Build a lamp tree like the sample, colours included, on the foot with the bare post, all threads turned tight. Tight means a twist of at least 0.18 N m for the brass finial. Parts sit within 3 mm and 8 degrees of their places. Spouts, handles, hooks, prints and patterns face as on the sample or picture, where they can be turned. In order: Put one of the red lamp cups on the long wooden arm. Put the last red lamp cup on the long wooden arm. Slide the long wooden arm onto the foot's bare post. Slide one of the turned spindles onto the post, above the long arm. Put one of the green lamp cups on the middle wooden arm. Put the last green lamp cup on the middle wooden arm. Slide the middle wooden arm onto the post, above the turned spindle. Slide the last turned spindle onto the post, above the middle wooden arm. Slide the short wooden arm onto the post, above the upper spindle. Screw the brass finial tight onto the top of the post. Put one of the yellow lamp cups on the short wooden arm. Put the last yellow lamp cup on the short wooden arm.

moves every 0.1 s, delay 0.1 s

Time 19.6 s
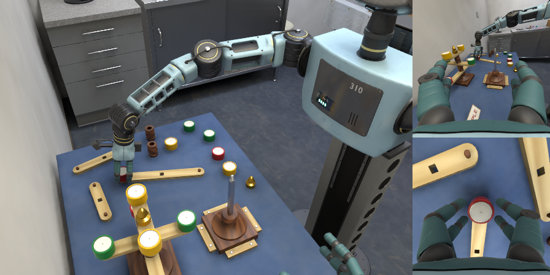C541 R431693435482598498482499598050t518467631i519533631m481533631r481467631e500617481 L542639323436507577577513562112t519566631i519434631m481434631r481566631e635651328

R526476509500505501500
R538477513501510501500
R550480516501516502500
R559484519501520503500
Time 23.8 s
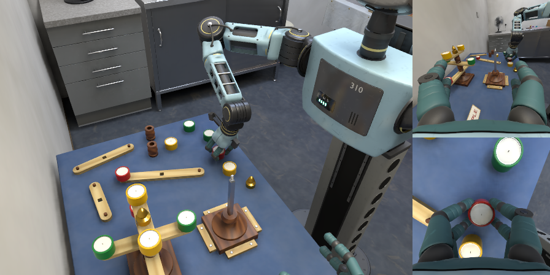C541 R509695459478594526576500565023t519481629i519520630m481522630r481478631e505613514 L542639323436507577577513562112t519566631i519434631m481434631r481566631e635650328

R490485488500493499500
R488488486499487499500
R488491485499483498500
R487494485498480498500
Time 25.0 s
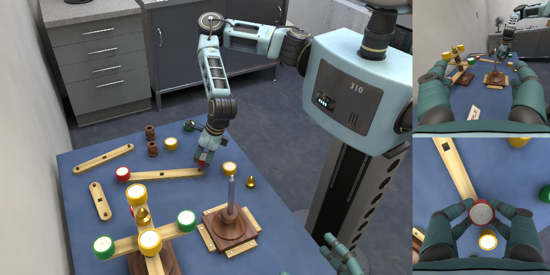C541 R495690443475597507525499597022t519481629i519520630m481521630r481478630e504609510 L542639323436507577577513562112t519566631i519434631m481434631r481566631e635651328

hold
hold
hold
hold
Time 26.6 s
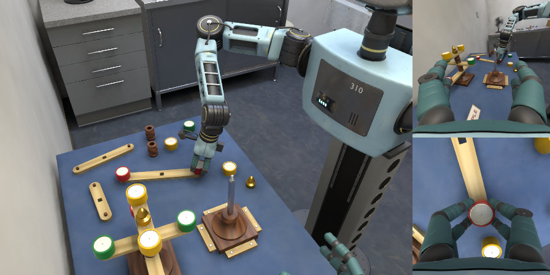C541 R492695440477597504517500599022t519481629i519520630m481522630r481478630e503611508 L542639323436507577577513562112t519566631i519434631m481434631r481566631e635651328

R501509501
R501509502r501539477
R500509502
Rt499523489i500463478m500462478
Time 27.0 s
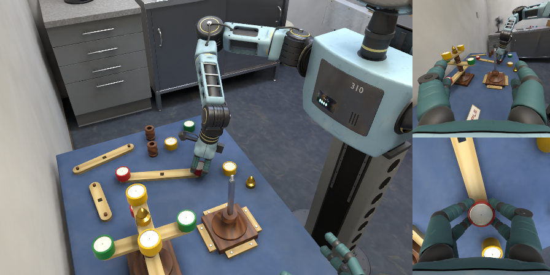C541 R492696440477597504517500599022t519481629i519519630m481521630r481478630e503611507 L542639323436507577577513562112t519566631i519434631m481434631r481566631e635651328

hold
R500508502t499523489m500461478
R500504502t499524489i500462477m500460477r500540477
R500501502m500460476r500540476
R500500502
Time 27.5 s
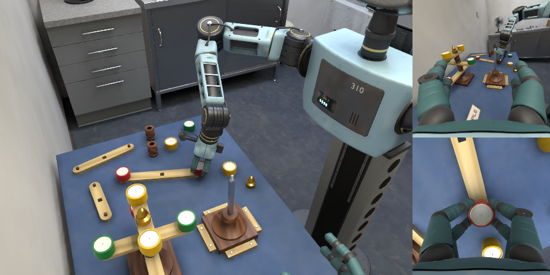C541 R492696440478597505516499599021t519482629i519519630m481522630r481479630e503612508 L542639323436507577577513562112t519566631i519434631m481434631r481566631e635651328

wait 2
Rt500518492i500470484m500468484r500532484
Rt500506498i500489496m500488496r500512496
Rt500499500i500501500m500501500r500499500
Rt499497500i500503500m500503500r500497500
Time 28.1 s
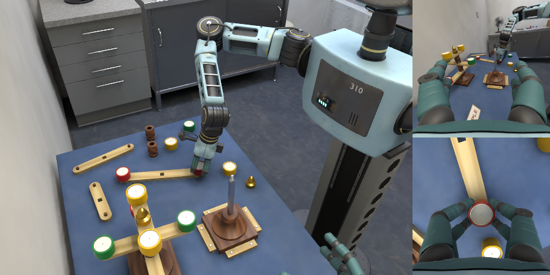C541 R492695440478597504516499599023t520481629i519520630m481522630r481477630e503611508 L542639323436507577577513562112t519566631i519434631m481434631r481566631e635651328

Rt499496500i500505500m500505500r500496500
Rt499488501i500513500m500511500r500490500
Rt500486502i500514501m500512501r500489501
R501499501t500490502i500509501m500507501r500492501
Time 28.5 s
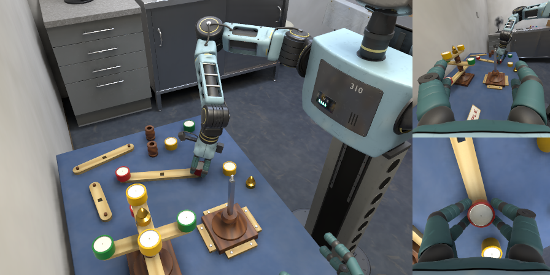C541 R492696440478597504517499599040t519472630i519528630m481530630r481471631e503612508 L542639323436507577577513562112t519566631i519434631m481434631r481566631e635651328

R500494501t500496501i500503501r500497500
R500489501
R498481501t500501500m500499500
R496474500
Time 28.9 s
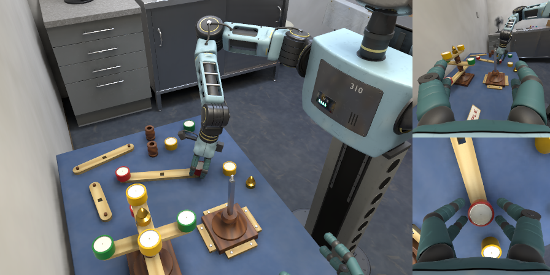C541 R492693440477597504516499599052t519465631i519534631m481535631r481466631e503610509 L542639323436507577577513562112t519566631i519434631m481434631r481566631e635651328

R489466500500498498500
R481462499500495495500
R465466498500494494500
R451475496500493494500e499490494
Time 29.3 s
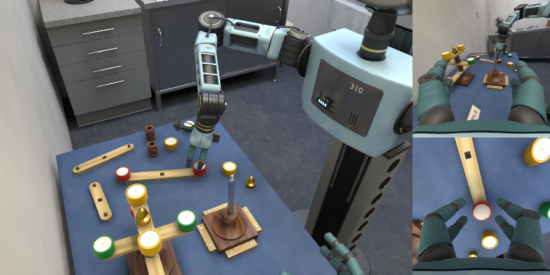C541 R487682440481598503513499599051t519466631i519534631m481534631r481466631e505607511 L542639323436507577577513562112t519566631i519434631m481434631r481566631e635651328

R442489495500493494500
R438502494499493494500
R438515494499493494500
R440523495499493495500
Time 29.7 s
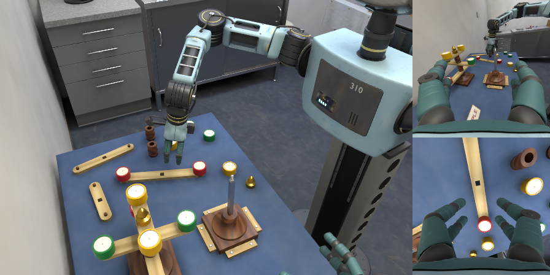C541 R467678438489599502505499600051t519466631i519534631m481534631r481466631e502607504 L542639323436507577577513563112t519566631i519434631m481434631r481566631e635651328

R448526496499493495500
R456526497499494495500
R468523498499494495500
R478518499499494496500
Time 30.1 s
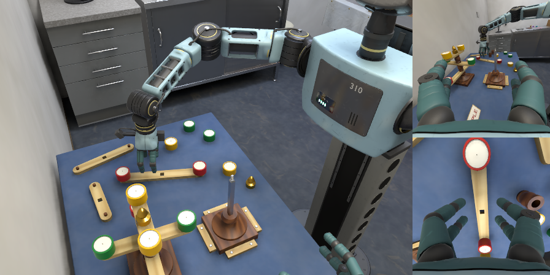C541 R449687436497600500497500600051t519466631i519534631m481534631r481466631e500614491 L542639323436507577577513563112t519566631i519434631m481434631r481566631e635651328

R489511500499495498500
hold
R500502501
hold
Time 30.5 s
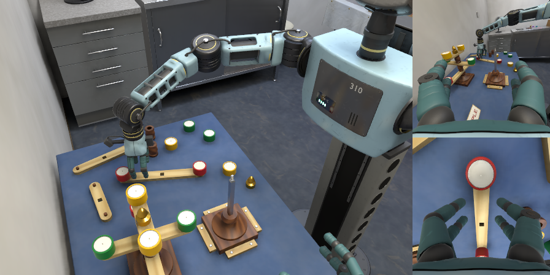C541 R445691436500600499491501600051t519466631i519534631m481534631r481466631e500617487 L542639323436507577577513562112t519566631i519434631m481434631r481566631e635651328

hold
R501508501i500499500
R501516501501501500500t500507499i500490498m500490499r500510499
R501521501t500503500i500497500m500496500r500504500
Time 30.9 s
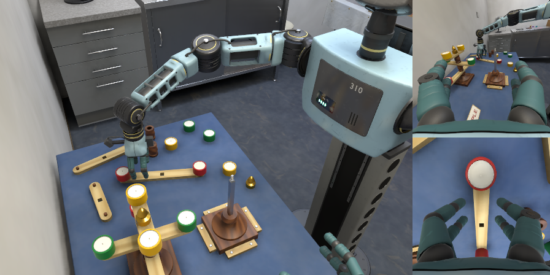C541 R445692436500600499491501600051t519466631i519533631m481534631r481466631e500618486 L542639323436507577577513562112t519566631i519434631m481434631r481566631e635651328

R501520501t500509498i500486497m500486497r500514497
R502516501t500499500i500502500m500501500r500499500
R501511501r500497501
Ri500506501m500506501
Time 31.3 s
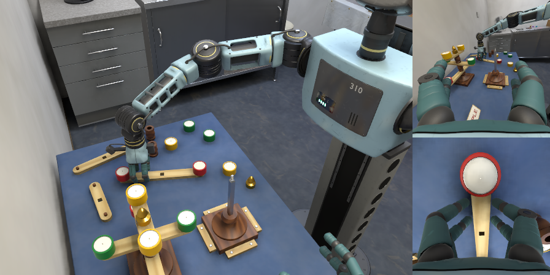C541 R445699436500600500492500600037t519472630i519526630m481526630r481474630e500622484 L542639323436507577577513562112t519566631i519434631m481434631r481566631e635651328

hold
hold
hold
Rt500511500i500489500m500489500r500511500
hold
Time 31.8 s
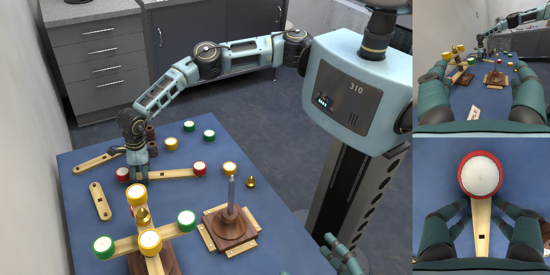C541 R445700436500600500492500600041t519471631i519529631m481529631r481471631e500622484 L542639323436507577577513562112t519566631i519434631m481434631r481566631e635651328

Rt500508500i500492500m500492500r500508500
Rt500507498i500487496m500487496r500513496
Rt500519492i500469486m500469486r500531486
Rt500530485i500456472m500456472r500544472
R502497502t500529484i500456471m500456471r500544471
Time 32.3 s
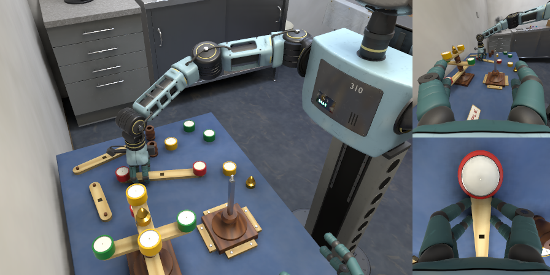C541 R445700436500600500492500600027t519479630i519522631m481522631r481479631e500622484 L542639323436507577577513562112t519566631i519434631m481434631r481566631e635651328

R503493502t500528485r500543472
R506485503t500528486
R511477504
R517468505500502500500
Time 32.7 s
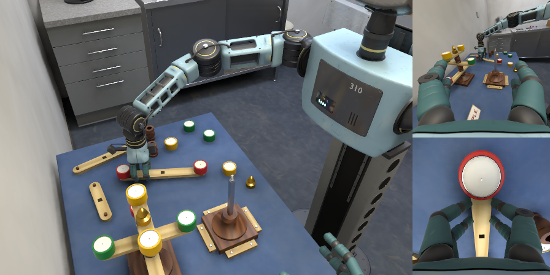C541 R446696437500600500492500600027t519479629i519522630m481522630r481479630e500619487 L542639323436507577577513562112t519566631i519434631m481434631r481566631e635651328

R523460506500507500500
R529453506500512500500e502472528
R533448505500517500500
R536447503500520499500
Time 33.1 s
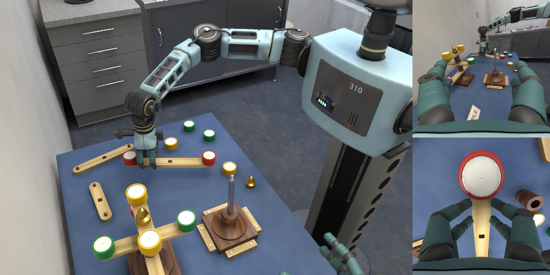C541 R455681438499600500504500600027t519479629i519522630m481522630r481479630e501610498 L542639323437507577577513562112t519566631i519434631m481434631r481566631e635651328

R538447500500522499500
R540448497500522499500
R541449494500522499500
R542450491500522498500
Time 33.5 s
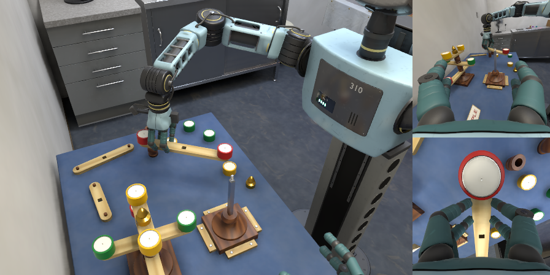C541 R469663437498600500530501595027t519479629i519522630m481522630r481479630e504602506 L542639323437507577577513562112t519566631i519434631m481434631r481566631e635651328

R542452486500522498500
R543455481500522498500e504477492
R543458476500522499500
R544463469500522499500
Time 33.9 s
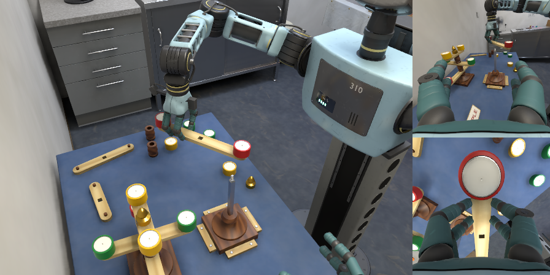C541 R483647431499600500554501584027t519479629i519522630m481522630r481479630e505595505 L542639323436507577577513562112t519566631i519434631m481434631r481566631e635651328

R543469463500521499500
R541476457500521499500
R539484452500521499500
R534493451499522499500
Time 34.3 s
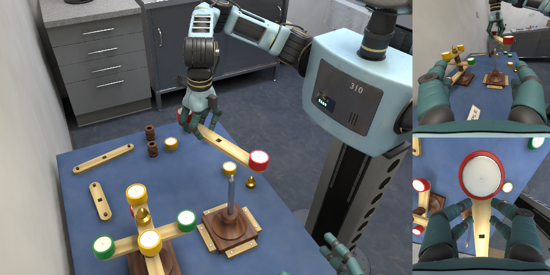C541 R497638416499600501574500567027t519479629i519522630m481522630r481479630e506588492 L542639323436507577577513562112t519566631i519434631m481434631r481566631e635651328

R529502454499522499500e506490455
R522507463499521499500
R516508475499518500500
R511506486499513500500
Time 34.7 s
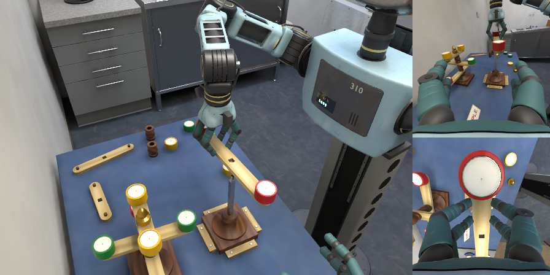C541 R506640402500600501589500546027t519479629i519522630m481522630r481479630e507585478 L542639322436507577577513562112t519566631i519434631m481434631r481566631e635651328

hold
R502501499
hold
R500500501499500499500
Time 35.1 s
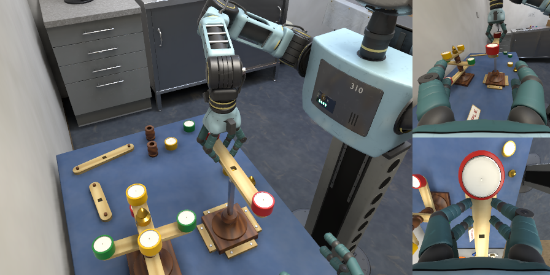C541 R507641400499600501591500541027t519479629i519522630m481522630r481479630e508585477 L542639323436507577577513562112t519566631i519434631m481434631r481566631e635651328

hold
R500501502498500499500t500527487
R499503502497500498500
R499507502497500497500
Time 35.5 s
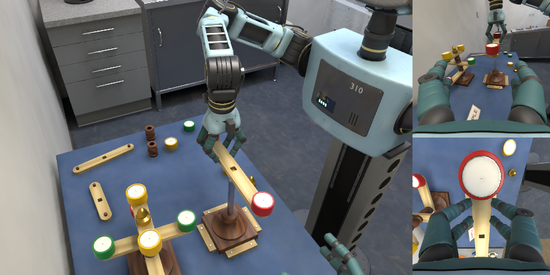C541 R507641400501600499591500541027t519479629i519522630m481522630r481479630e507585477 L542639323436507577577513562112t519566631i519434631m481434631r481566631e635651328

R499511501
R500514501
R500517501
R501521501
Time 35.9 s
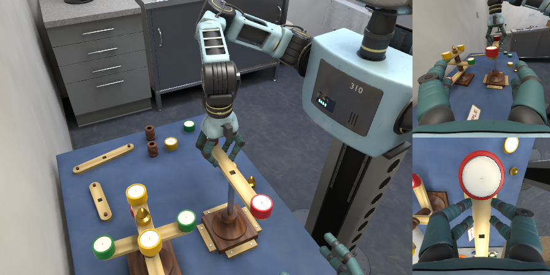C541 R506646400503600498591498541027t519479629i519522630m481522630r481479630e506588478 L542639323436507577577513562112t519566631i519434631m481434631r481566631e635651328

R501525502
R500532502
R500540502
R500547501
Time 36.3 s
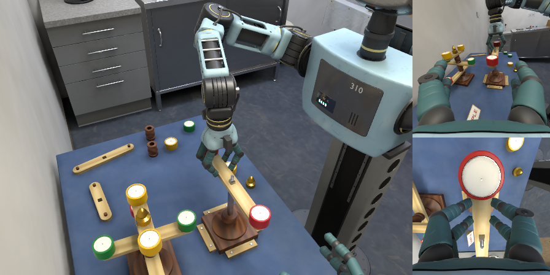C541 R506657400503600498591498541027t519479629i519522630m481522630r481479630e504592477 L542639323436507577577513562112t519566631i519434631m481434631r481566631e635651328

R501550501
R501547501
R501540501
R501531501
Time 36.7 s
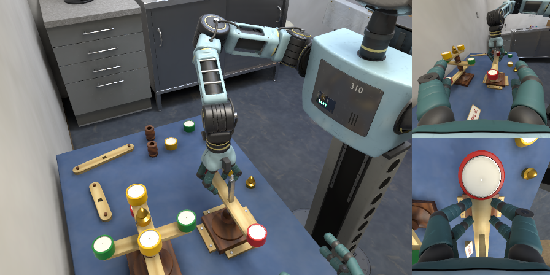C541 R506674400503600498591498541027t519479629i519522630m481522630r481479630e503599475 L542639323436507577577513562112t519566631i519434631m481434631r481566631e635651328

R501522502
R500514502
R500508501
R500504501
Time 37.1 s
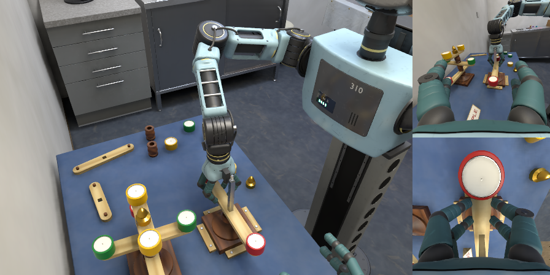C541 R506681400503600498591498541027t519479629i519522630m481522630r481479630e502603474 L542639323436507577577513562112t519566631i519434631m481434631r481566631e635651328

hold
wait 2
R500500501t500521492i500464481m500464481r500534482
Rt500507498i500487496m500487496r500513496
Rt500499500i500501500m500501500r500499500
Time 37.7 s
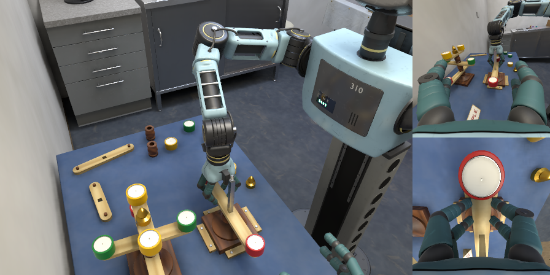C541 R506682400503600498591498541027t519479630i519522630m481522631r481479630e502603474 L542639323436507577577513562112t519566631i519434631m481434631r481566631e635651328

Rt500497500i500503500m500503500r500497500
Rt500496500i500505500m500505500r500495500
Rt500488501i500512500m500511500r500487500
hold
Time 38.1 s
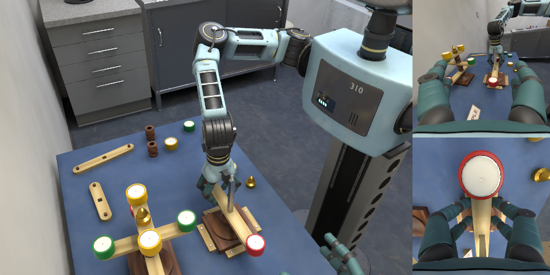C541 R506682400503600498591498541035t519475630i519526631m481527631r481475631e502603474 L542639323436507577577513562112t519566631i519434631m481434631r481566631e635651328

R501499502i500507500r500492500
R501494502m500503500
R500489502e502491499
R500481503e502488502
